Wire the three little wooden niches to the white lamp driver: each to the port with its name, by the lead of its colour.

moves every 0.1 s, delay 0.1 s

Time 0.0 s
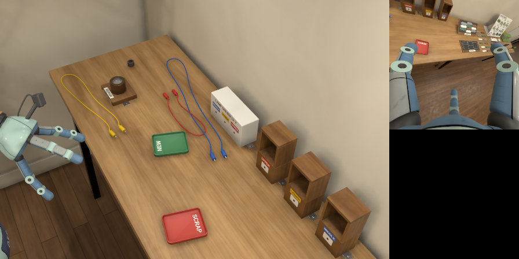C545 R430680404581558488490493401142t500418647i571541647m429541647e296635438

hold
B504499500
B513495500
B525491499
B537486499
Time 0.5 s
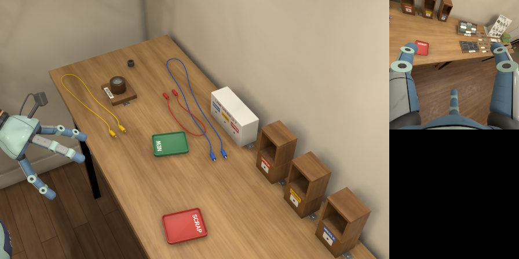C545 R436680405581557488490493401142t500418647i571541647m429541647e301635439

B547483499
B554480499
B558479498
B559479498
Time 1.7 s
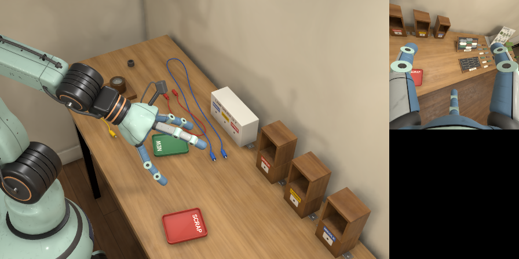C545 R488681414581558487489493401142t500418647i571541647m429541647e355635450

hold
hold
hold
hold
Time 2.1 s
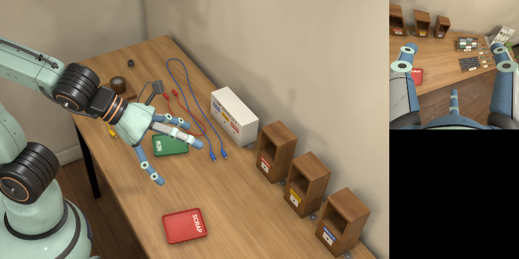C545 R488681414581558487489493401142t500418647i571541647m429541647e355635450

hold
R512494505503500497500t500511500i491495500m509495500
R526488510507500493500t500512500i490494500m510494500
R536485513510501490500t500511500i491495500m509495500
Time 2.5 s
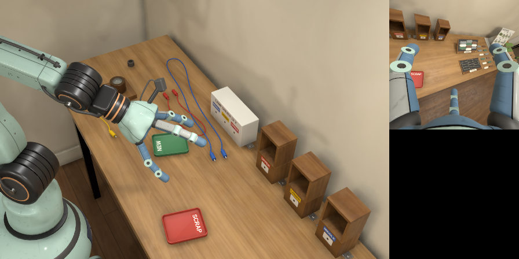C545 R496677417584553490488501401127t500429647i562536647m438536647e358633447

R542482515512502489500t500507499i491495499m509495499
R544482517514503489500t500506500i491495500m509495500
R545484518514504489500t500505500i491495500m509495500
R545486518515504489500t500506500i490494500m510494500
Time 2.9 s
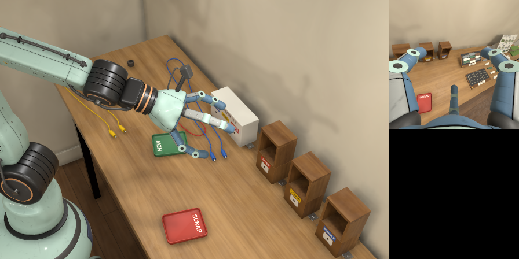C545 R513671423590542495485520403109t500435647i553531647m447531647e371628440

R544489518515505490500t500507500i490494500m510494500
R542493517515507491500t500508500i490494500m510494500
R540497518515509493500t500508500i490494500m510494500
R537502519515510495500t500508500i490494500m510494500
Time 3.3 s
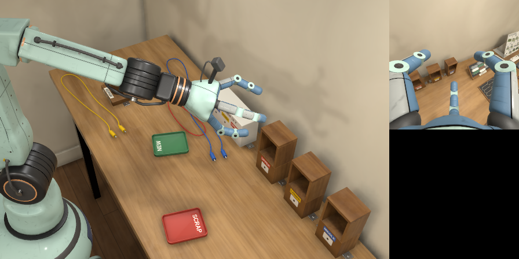C545 R533668431594532492477546414082t500446647i540523647m460523647e387626436

R535508520515510497500t500508500i490494500m511494500
R532515521514511498500t500508500i490494500m510494500
R530521522514512500500t500511500i495497500m505497500
R525527523513512502500t500512500i496498500m504498500
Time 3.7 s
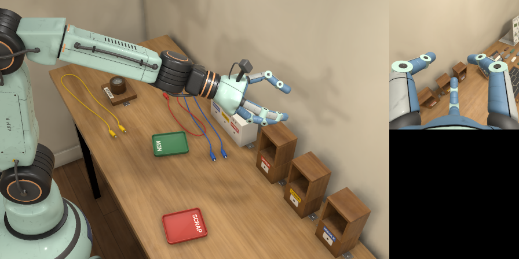C545 R546675439593533484466561429061t500455647i531518647m470517647e405627436

R521533524512512503500t500512500
R515537526511513505500t500508498i487493496m513493496
R510540528511513506500t500504500i499499500m501500500
R505542529509512508500i501501500
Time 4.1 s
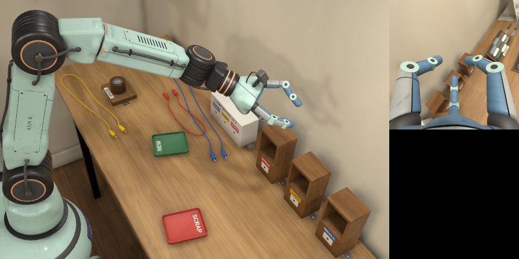C545 R552691450586544473449569449042t500467646i523514645m477514645e421631442

R500543529508511509500
R495543530507511509500
R491543530505510509500
R488542529504509510500m499500500
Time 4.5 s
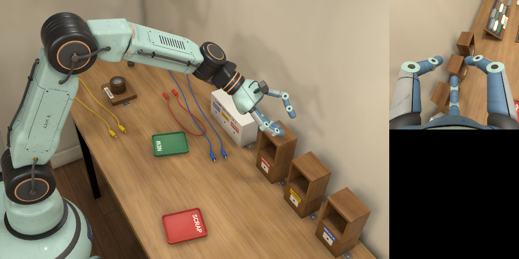C545 R550711463574558464432565465049t500467647i528516646m472517647e432638451

R485540528504509511500
R482539528503509511500
R480538529503508511500
R477537529502508511500
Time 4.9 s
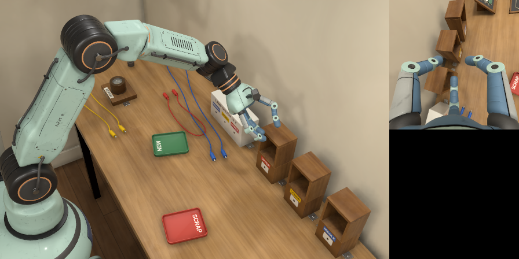C545 R540730477556571458417553480050t500467647i528517646m471517647e439644460

R475535528501507511500
R473534527501507511500
R471533527501507511500
R470532527500506512500
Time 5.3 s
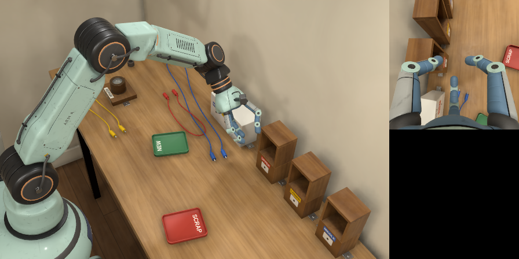C545 R527746489539579453408538489050t500467647i528517646m471517647e443652469

R469531527500506512500
R469533527500506512500
R472533526500505511500
R479534524499504510500
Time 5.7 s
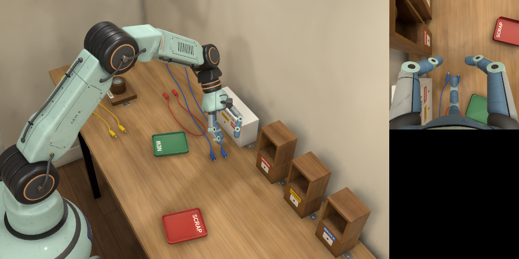C545 R513760500521584450403522496050t500467647i528517646m471517647e446660478

R487534522499503508500
R497531516500502505500
R504525510
R505514504
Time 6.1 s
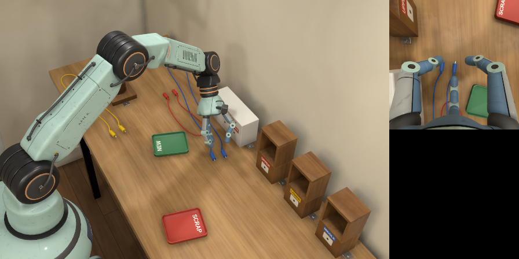C545 R512772506514585449401516499050t500467647i528517646m471517647e450672486

R502504501500500500500
hold
hold
R502504502500499500500t500506500i496498500m505497500
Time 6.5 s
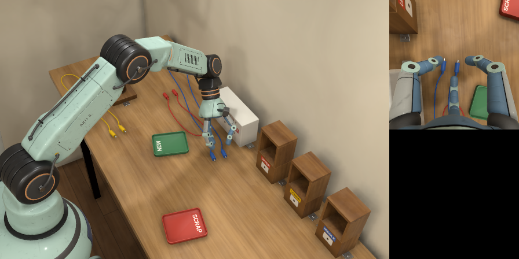C545 R512773506514585449401516499050t500467647i528517646m471517647e451673486

R504509504500498500500
R504514505500498500500t500506500i496497500m505497500
R504516506500498500500t500506500i496497500m505497500
R504517506500497500500t500506500i496497500m505497500
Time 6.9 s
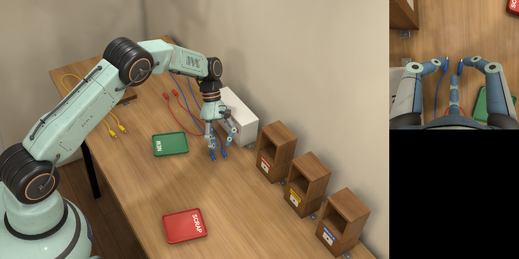C545 R514779509516585449401515496036t500475647i523513646m478513647e452678488

R504517505t500506500i496498500m505497500
R503514503t500506500i496498500m505497500
R501511501501499500500t500506500i496498500m505497500
R500508500t500506500i496498500m505497500
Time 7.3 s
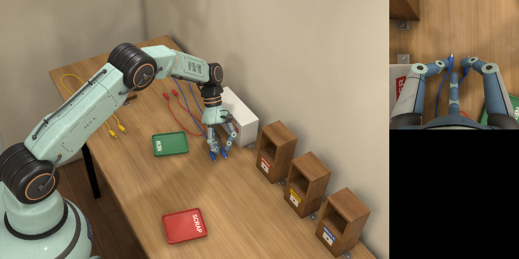C545 R515785510516585450401515494022t500483647i519511646m485509646e453682490

R500506500t500506500i496498500m505497500
R500507500t500501499i496498500m503498500
R500508499t500500499i496498500m503498500
R499509499i496497500m503498501
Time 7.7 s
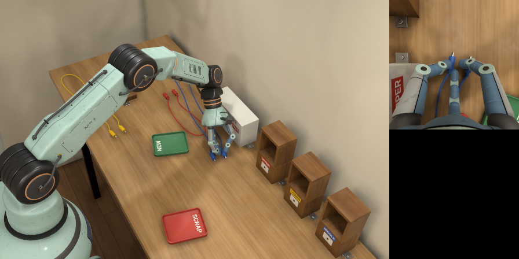C545 R515786510517585450402516493014t500483647i515509647m490506645e454683490

R499509499t500501500i496497500m497501501
R499509498t500501500i496497500
Ri496498500
Rt500502499i495498500
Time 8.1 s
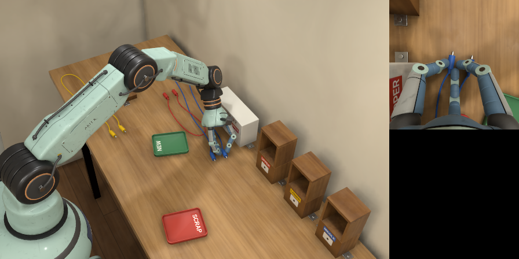C545 R515786510518585450402516493011t500479647i510506647m494506643e454684490

Ri495498500
Ri495497500
Rt500503499i498499499m494502503
Rt500508497i493496495m500498500
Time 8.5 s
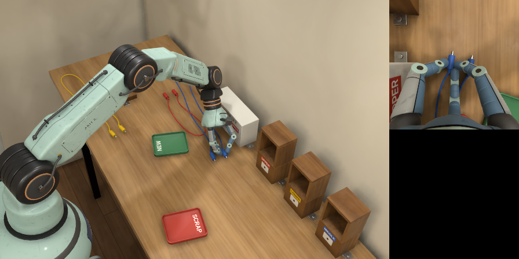C545 R515787510517585450402516493008t500479647i507504647m494505643e454684490

hold
R499503498m500499501
R499491498
R498479499499498500500
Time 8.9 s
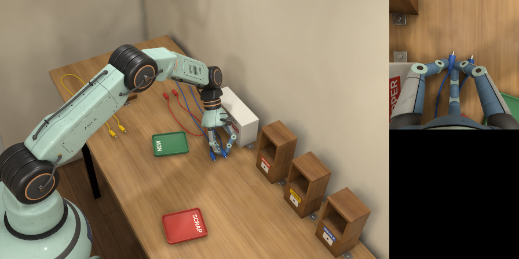C545 R515786510517585450401516493006t500481646i506503645m493505644e454683490

R496475503499492500500
R493479507498487500500t500504498i495498497m505496497
R491487509498484499500t500504498i495498497m506495496
R491493510498483499500t500505498i495497497m507495495
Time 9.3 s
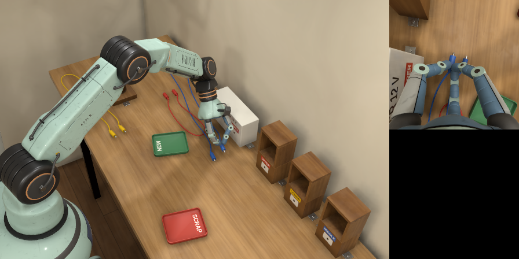C545 R513777513526584452404516476002t500485645i502501643m492506645e448674489

R491495509498482500500i494497497m509494495
R491496509499482501500t500506498i493497496m509494494
R491495509499482500500t500506497i492497495m510493493
R491496509499483500500t500507497i491496495m512492493
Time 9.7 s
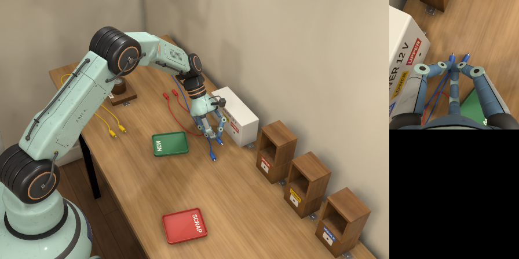C545 R509775517538583459414515451000t500487644i502499643m492505645e443668489

R491496509499482500500t500508497i490496494m512493493
R491495509499482500500t500509496i489496493m513493492
R491495509499482501500t500500502i502503504m501500502
R491495509499482501500t500501502
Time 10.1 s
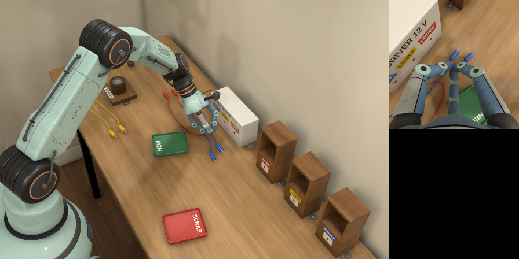C545 R505772522548583471433514427001t500487646i503500645m491505647e438662487

R491495509499483500500m502499501
R491496509499483500500t500505500m505497499
R492497509499483500500t500506500
R496498505t500506500m505497499
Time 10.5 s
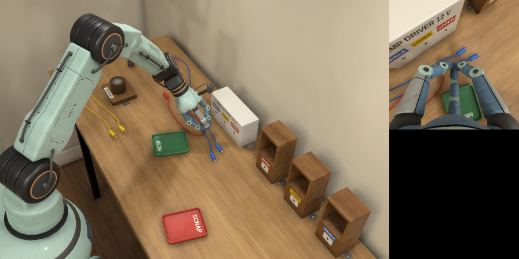C545 R502770526554582483453513413001t500490648i505502648m492505648e434657485

R499499502500497501500t500507499
Rt500506497i494497496m507495496
R501500500500500500500m508495496
R500500499i494496496
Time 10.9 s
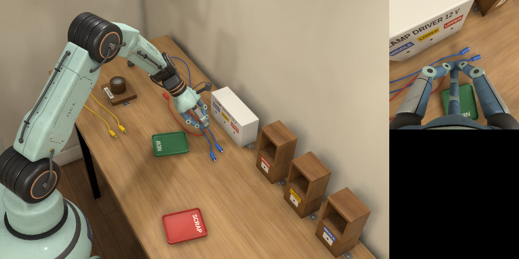C545 R502770526554582483454512412000t500492647i505503647m493504648e434656485

Rt500505497
hold
Rm507496496
R501501499500504500500t500500498i500500498m502499497
R503502497500508500500t500487500i512507500m489506499
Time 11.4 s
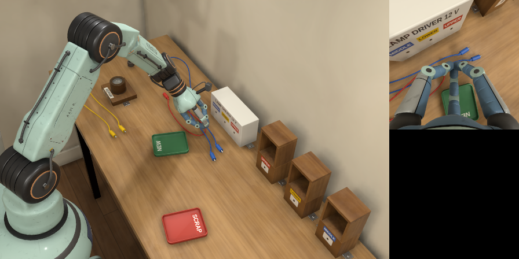C545 R502770525554582482452512413000t500491647i506503647m493503648e434657485

R504503495500512500500t500478500i522513500m479512499
R505503494500515500500t500478500i522513500m479512500
R505503493500516501500m485509500
R505503493501517501500
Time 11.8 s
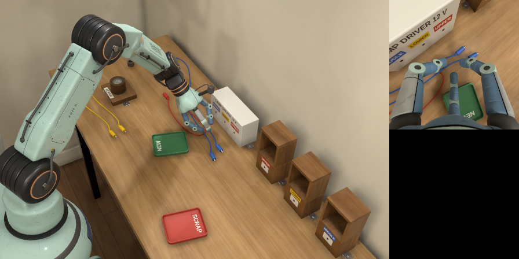C545 R503772523549583473437512423042t500470647i525514647m475514647e437661487

R505504494501517500500i502502500m498502500
R505503494500517500500
R505503493500517501500
R506503493501517502500
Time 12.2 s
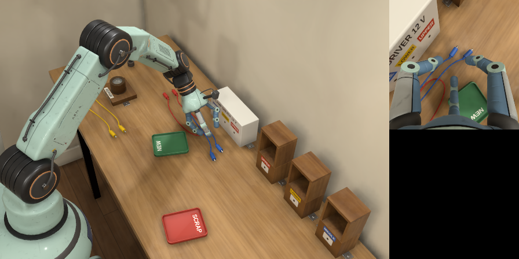C545 R505773520540583462419512442050t500467646i529517647m472517647e441666489

R506504493501517502500
R506503493500517501500
R505503494500515501500
R504503495501513502500
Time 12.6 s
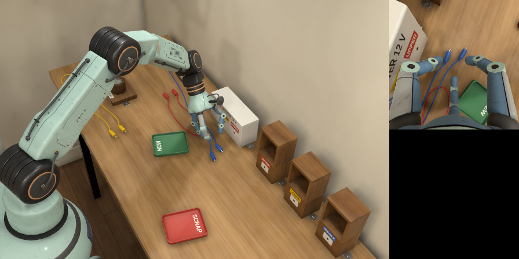C545 R507774517527584454407511465050t500467646i529517647m472517647e445672490

R504502495501512502500
R503502495500510501500
R502501498500506500500
hold
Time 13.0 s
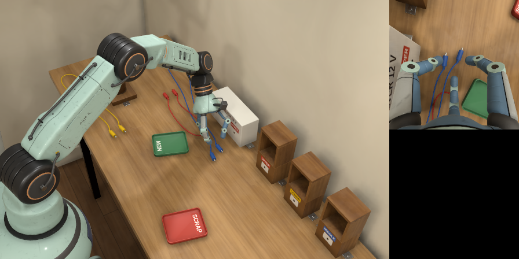C545 R509775515518585451402509480050t500467646i529517647m472517647e448675490

hold
R503504500t500503500i497498500m503498500
R505508501t500505500i496497500m504497500
R506511502m504497500
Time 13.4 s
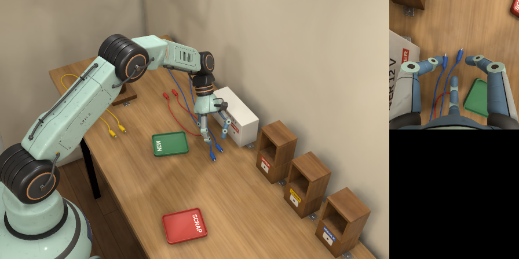C545 R510777515517585451402509481045t500469646i527516647m474515647e449677490

R505512503t500505500i496497500m505497500
R503513502t500505500i496498500m505498500
R502512501t500505500i496498500m505498500
R501511500t500505500i496498500m505497500
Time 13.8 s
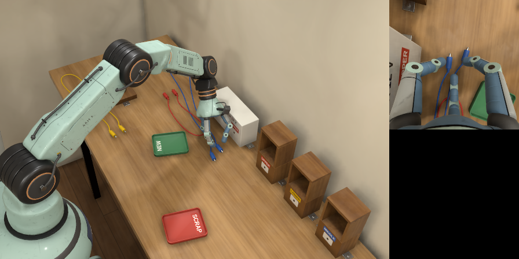C545 R511782516517585451402509481035t500475646i523513647m478513647e451682492

R500509500t500505500i496498500m504497500
R499508500t500505500i496498500m504497500
R499508500t500505500i496498500m503497500
R500509499t500505500i496497500m502498501
